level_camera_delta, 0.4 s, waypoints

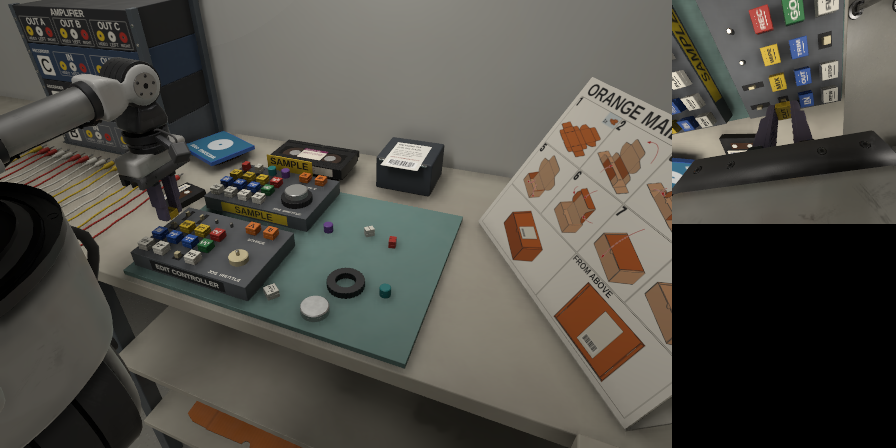R -311 411 654, 0 100 0, -42 0 -91, 19. Base. Camera 470, -2 57 82, 100 4 0

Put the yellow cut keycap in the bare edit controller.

R501508500500500500481 B500500500
